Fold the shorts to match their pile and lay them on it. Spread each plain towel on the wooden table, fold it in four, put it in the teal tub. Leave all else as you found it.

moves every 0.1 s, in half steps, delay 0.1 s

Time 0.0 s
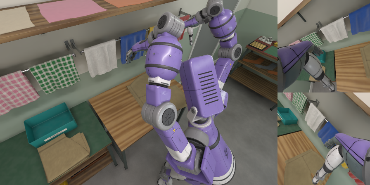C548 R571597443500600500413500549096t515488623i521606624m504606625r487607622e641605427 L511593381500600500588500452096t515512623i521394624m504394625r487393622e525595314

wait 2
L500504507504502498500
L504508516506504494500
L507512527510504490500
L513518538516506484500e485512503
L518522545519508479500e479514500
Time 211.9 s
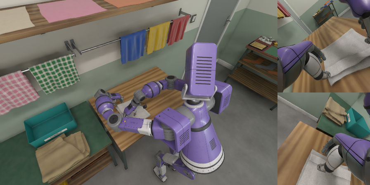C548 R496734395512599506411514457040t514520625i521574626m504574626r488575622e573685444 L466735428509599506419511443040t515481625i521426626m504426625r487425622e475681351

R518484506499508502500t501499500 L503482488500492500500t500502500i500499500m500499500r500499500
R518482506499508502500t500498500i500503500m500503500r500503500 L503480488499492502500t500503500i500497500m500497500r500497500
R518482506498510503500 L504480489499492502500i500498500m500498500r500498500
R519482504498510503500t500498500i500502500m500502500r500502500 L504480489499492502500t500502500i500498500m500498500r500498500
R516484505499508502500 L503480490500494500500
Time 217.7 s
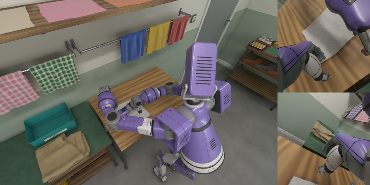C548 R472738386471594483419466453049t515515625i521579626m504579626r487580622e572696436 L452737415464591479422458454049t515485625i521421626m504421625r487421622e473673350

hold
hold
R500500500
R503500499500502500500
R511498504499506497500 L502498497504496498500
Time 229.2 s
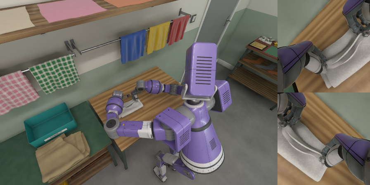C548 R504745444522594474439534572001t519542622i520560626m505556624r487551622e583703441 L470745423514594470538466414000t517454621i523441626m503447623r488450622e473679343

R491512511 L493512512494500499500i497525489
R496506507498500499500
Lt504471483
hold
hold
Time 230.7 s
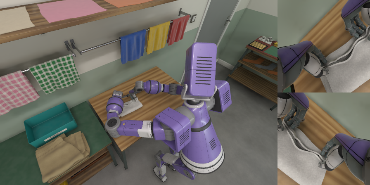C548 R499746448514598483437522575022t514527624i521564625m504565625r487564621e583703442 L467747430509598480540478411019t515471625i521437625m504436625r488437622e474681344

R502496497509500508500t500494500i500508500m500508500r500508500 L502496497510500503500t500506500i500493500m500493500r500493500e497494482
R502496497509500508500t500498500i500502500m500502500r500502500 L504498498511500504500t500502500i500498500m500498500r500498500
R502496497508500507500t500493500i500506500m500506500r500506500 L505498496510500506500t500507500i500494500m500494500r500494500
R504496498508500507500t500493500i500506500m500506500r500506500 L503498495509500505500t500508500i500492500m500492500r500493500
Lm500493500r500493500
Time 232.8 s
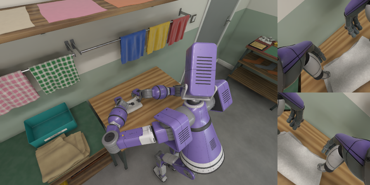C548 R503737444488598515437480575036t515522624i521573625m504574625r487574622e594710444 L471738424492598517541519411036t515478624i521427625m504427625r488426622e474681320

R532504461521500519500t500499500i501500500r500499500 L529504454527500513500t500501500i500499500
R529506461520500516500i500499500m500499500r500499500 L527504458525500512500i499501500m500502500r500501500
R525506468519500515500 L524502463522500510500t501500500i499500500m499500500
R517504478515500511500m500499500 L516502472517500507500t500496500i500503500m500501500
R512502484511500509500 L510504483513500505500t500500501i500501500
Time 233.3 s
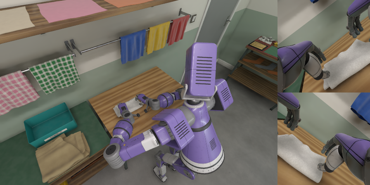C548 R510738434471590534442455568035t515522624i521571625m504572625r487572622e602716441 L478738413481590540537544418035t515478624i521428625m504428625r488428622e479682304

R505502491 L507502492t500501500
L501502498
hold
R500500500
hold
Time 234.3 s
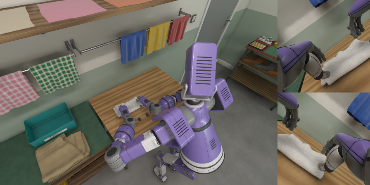C548 R511742433467586540445448565032t515524624i521570625m504571625r487571622e604718440 L479742411478586546536551422034t515478624i521429625m504429625r488429622e480683302

R500538500504502505500t500499500i500501500 L496540502504498500500t500499500i500501500
R499538502504502505500 L497538501503498502500
R499534502i500501500e500506493 L497532501503498502500
R500526500502502501500e498502496 L497524501503498502500
R500516500 L499518502
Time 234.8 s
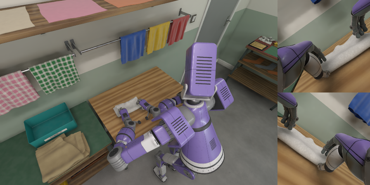C548 R511752433466584543447445565032t515523624i521570625m504571625r487571622e606721437 L478751412476584549537555425032t515477625i521430625m504430625r488429622e483690304

R500510500502500501500 L499510502
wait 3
Rt500499501
Rt500501501i500499500m500498500r500498500 Lr500503500
R501502503t500505499i500496499 L499502502t500495499i500503500m500501500r500506500
R498504503t501515496i500491498m500495499r500493500 Lt501487497i500507499m500504499
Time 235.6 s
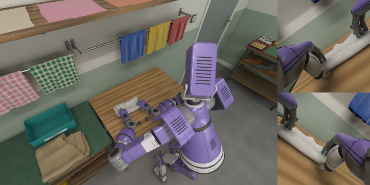C548 R511753433465583544448444564030t515525624i521569625m504570625r488570621e606721436 L478753412475583550537556425031t515476624i521430625m504430625r488431622e483692305

R498502503t502524493i500486497m500493498 L498502503t502477493i500513497m500507498
R496500502t503528489i499484495m500491497r500495500 L498502503503498499500t503469487i500518494m500511497r500503500
R498502503500502500500t502525489i499484495m500490497r500496500 Lt503473488i499517494m500510497r500503500
R498504503t501517492r500496500 L499502502500500500500i499516494m500508497r500504500
R498504503t501515493i500487496r500496500 L498504503t502483493i499515495m500507498r500504500
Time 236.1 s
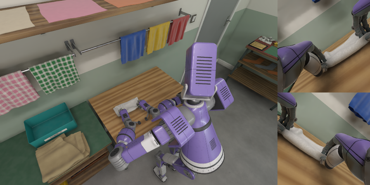C548 R511754434465583544449444565004t517543620i520561624m504562624r487562622e605721436 L477754413475583551537556426003t517456619i521439624m504438623r488437622e484693305

Rt501515494m501493498r500496500 L498504503
R498502503t500513495i500487496 L496504502m501507498r500503500
R498504503t500516493i499485495m500493498r500498500 L496504502i500516495m501508498r500503500
R498504503m500492498r500498500 L498504503t501485494
R498504503t500515494i499486496m500493498r500498500 L498504503t501485494r500502500
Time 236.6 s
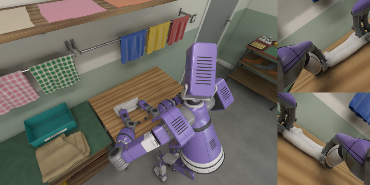C548 R510754434465583544449444565003t518542621i521560625m504561625r487558622e605721436 L477754414475583550537556426003t517456620i521439625m504439625r488441622e484694306

Rt500512496i500488496r500498500 Lt500487494i499514495r500502500
Rt499510497i500489497m500495498r500498500 Lt500490496i499512496m500506498r500502500
Rt499506499i500492498m500496499r500498500 Lt499494498i499510497m500505498
Rt498502499i500493498m500497499 Lt499496499i499509498r500502499
Rt498501500i500494498r500498500 Lt499497500i499508498m500504499
Lt499494498i499509497m500504499
R500506504498500499500t499511496i500490496m501495498 Lt501482492i499515494m500508497r500501500
Rt501522491i499484494m501492497 Lt503472485i499521491m500511495
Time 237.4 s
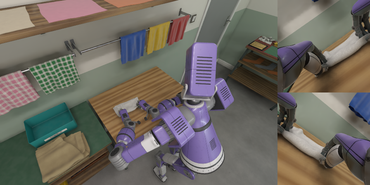C548 R510754435465583544449444565005t517539623i521559625m504559625r487555622e605721436 L477755414475583550537556426005t517459622i521439626m504440625r487444621e484694306

Rt502530484i499479491m501489495 L501502503t503471484i499522490m500511495r500501500
R501506503t502530483i499478490 L501504503
Rt502530483m500489495r500498499 Lt502471484i493521491m501511495r500502500
Li489518492m501512495
Rt503529484i503477491 Li493521491
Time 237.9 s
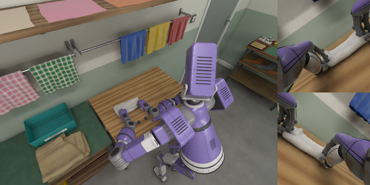C548 R510754435465583544449444565000t517543622i516559625m504557624r487554622e605721436 L477755414475583550537556426001t516457622i526442625m504441625r487445622e484694306

L497502501t506471484i501523490r500501500
Ri502476490m501489495r500498500
Rt501530483r500497500
Lm500512495r500502499
Ri498476489
hold
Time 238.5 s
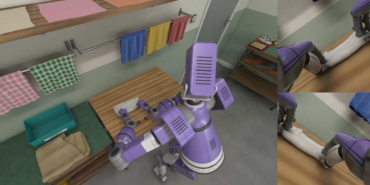C548 R510755435465583544449444565000t520543622i521558626m504556624r487552622e605721436 L477755414475583550537556426000t513457622i519441625m504442625r487446622e484694306

R499496502497500498500 L497494501497500501500
R498486503495500497500m501489495 L496484502494500499500
R496474507493500496500 L494472506493498496500
R495464509494500494500 L494462506493498496500
R495454509492498493500t500531483e490480522 L494454506490498497500
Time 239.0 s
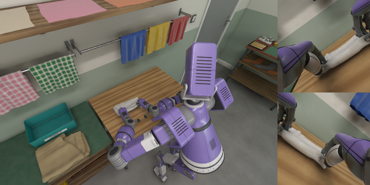C548 R509751436467585540447448567000t520543622i522558626m505556625r487551622e605720437 L476750415476585547539553424000t513457622i519441625m504442625r487447622e482692306

R495448509492498493500e487476522 L493448508489498496500i500523490
R494450510492498493500e488478521 L492448509491498495500
R491450511494496494500m500489495e487478518 L493450508493498496500t506470483
R491450511494496494500t500531482i497475489e487478518 L492450507493498496500m501511495
R491450511494496494500e486478517 L492450507493500496500t505469483
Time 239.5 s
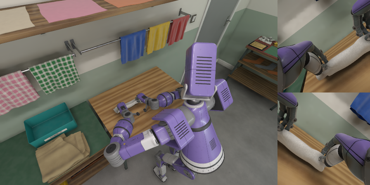C548 R508737439472590534442456569000t520543622i522558626m504556625r487551622e602714443 L475737417479590539542544421000t515457622i524443625m504443625r487447622e479684307

R491452511494496494500m501489495r500499500e485478514 L492452507493498496500
R490450513495498497500t500532482e485476514 L493450508495498497500
R490450513495498497500 L492450509495498497500r501502500
R490452513494496494500 L493450508493498496500m500512495
R490454513496496495500i497475488r500499500 L493454508492500498500
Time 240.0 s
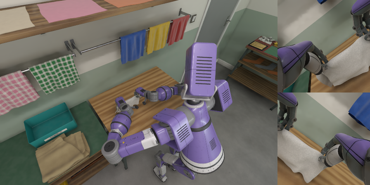C548 R505724442474592528438462569000t521542623i523558626m504555625r487550622e598708447 L472723418481592533545538419000t515457622i524442625m505443625r487448622e476678309

R491460511496498495500 L492460507494500499500r500501500
R495468509498498496500 L494468506497498498500t505468482i495523490
R496478507498498499500 L496478502
R498488503 L497488501498500499500m500512494
R501498503498500499500 Lt505467482r500502500
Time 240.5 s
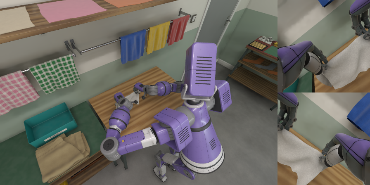C548 R504715444476594525436466568000t519543623i520558626m504554625r487549622e594703449 L471715420483594530546534418000t515458623i523443626m504444625r488448622e475674311

R502500501 L498500499i496524489m501512494
hold
Lt506467481
hold
hold
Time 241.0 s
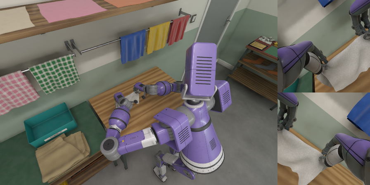C548 R504715444477594524435466569000t519543623i520558626m504554625r487549622e594703449 L471714420483594529546534418000t515457623i523442626m504444626r487449622e475674311

hold
hold
hold
hold
hold
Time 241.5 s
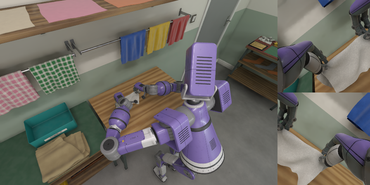C548 R504715444477594524435466569000t519543623i520558626m504554625r487549622e594703449 L471714420483594529546534418000t515457623i523442626m504444626r487449622e475674311

hold
hold
hold
hold
hold
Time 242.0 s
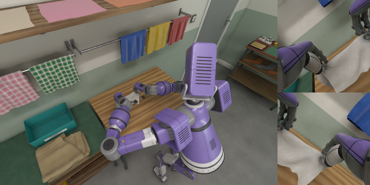C548 R504715444477594524435466569000t519543623i520558626m504554625r487549622e594703449 L471714420483594529546534418000t515457623i523442626m504444626r487449622e475674311

hold
hold
hold
hold
hold
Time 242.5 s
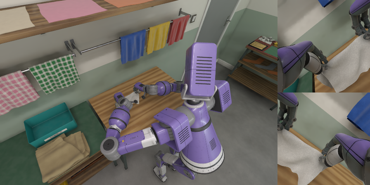C548 R504715444477594524435466569000t519543623i520558626m504554625r487549622e594703449 L471714420483594529546534418000t515457623i523442626m504444626r487449622e475674311

hold
R504494505502500501500 L502492504502500501500e497492501
R508484509505500503500e507490511 L505484507505500503500
R513474514506502506500e512486516 L509474512507498504500
R516466516508502507500m501489495 L516468516509498505500
R518460520508500507500 L518460520510500506500
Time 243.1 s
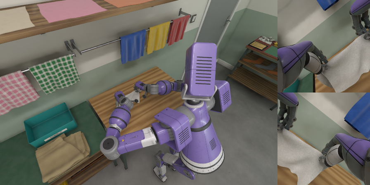C548 R505711445475593527436463568000t519543623i520558626m504554625r487549622e595701451 L472711422481593532546537419000t515457623i523442626m504444626r487449622e474673312

R520456521509500508500 L520454521510500506500
R519454523509500508500 L522454522510500506500
R519454523508500509500 L519454523510500506500
R518458520508500509500 L519458523510500506500
R516464516508500507500 L518464517509500505500
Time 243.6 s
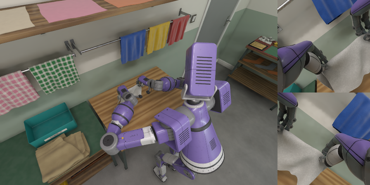C548 R510699451468588534440453564000t520543623i520558626m505554625r487549622e600698455 L478699428476588541543547423000t515457623i523442626m504444626r487449622e473674318

R511470513506500506500e513484514 L513470514508500502500
R508480509505500503500 L510480510506500501500
R504490505 L506490506503500502500
hold
hold
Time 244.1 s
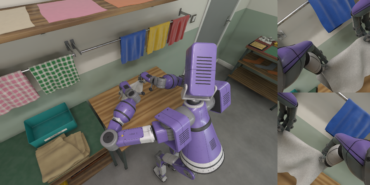C548 R513692455464585539442447562000t520543623i520558626m505554625r487549622e603695458 L481692431474585546542553426000t515457623i523442626m504444626r487449622e472675322

hold
hold
hold
B500502500
B500505500
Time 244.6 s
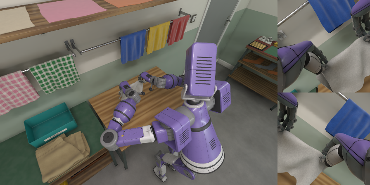C548 R513692455464585539442447562000t520543623i520558626m505554625r487549622e603695458 L481692431474585546542553426000t515457623i523442626m504444626r487449622e472675322

B500508500
B500510500
B500512500
B500514500
B500516500
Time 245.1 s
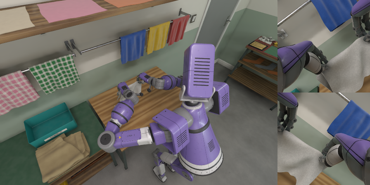C548 R509692452464585539442447562000t520543623i520558626m505554625r487549622e600695455 L477692429474585546542553426000t515457623i523442626m504444626r487449622e469675320

B501518500
B501520499
B500523499
B500525500
B500526500
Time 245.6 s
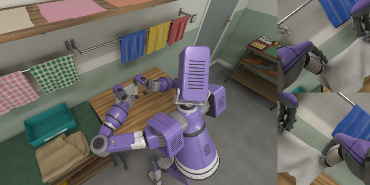C548 R501692446464585539442447562000t520543623i520558626m505554625r487549622e591695449 L469692423474585546542553426000t515457623i523442626m504444626r487449622e460675314

B500528500
B500530499
B501532499
B501533500
R500500500 B500534500
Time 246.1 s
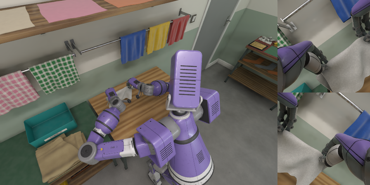C548 R488692437464585539442447562000t520543623i520558626m505554625r487549622e579695440 L457692413474585546542553426000t515457623i523442626m504444626r487449622e448675304

B500535500
B500537499
B501538499
B501538500
B501538500
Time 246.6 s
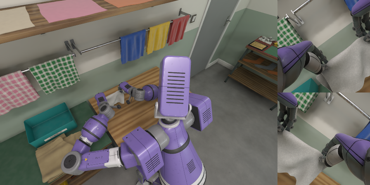C548 R473692425464585539442447562000t520543623i520558626m505554625r487549622e563695428 L441692402474585546542553426000t515457623i523442626m504444626r487449622e432675293

B500539499
B500540499
B500539500
B501540500
B501541499
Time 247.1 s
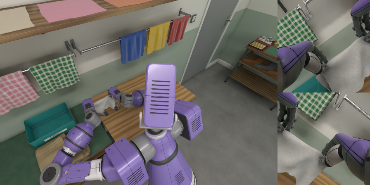C548 R456692412464585539442447562000t520543623i520558626m505554625r487549622e546695415 L424692389474585546542553426000t515457623i523442626m504444626r487449622e415675280

B500539499
B500539500
B500539500
B501538500
Rt501532482 B501538499
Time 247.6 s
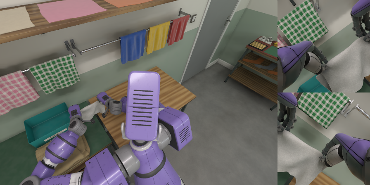C548 R438692399464585539442447562000t520543623i520558626m505554625r487549622e529695402 L406692376474585546541553426000t515457623i523442626m504444626r487449622e397675268

B501537499
B500535500
B500534500
B500534499
B500532499
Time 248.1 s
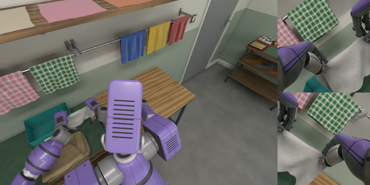C548 R422692388464585539442447562000t520543623i520558626m505554625r487549622e513695390 L390692365474585546541553426000t515457623i523442626m504444626r487449622e381675256

B500530500
B501529500
B501527500
B500525500
B500523500
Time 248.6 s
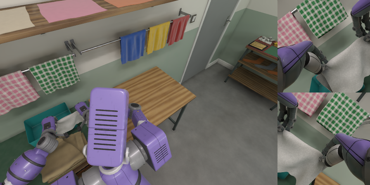C548 R409692378464585539442447562000t520543623i520558626m505554625r487549622e500695381 L377692355474585546541553426000t515457623i523442626m504444626r487449622e367675247

B500521499
B500519499
B500517500
B501514500
B501512500
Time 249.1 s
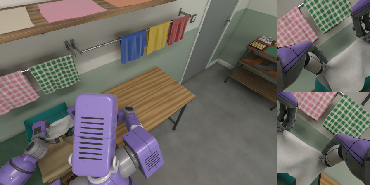C548 R400692372465585539443447562000t520543623i520558626m505554625r487549622e491695374 L368692349474585546541553426000t515457623i523442626m504444626r487449622e358675240

B500510500
B500508500
B500506500
hold
B502502500
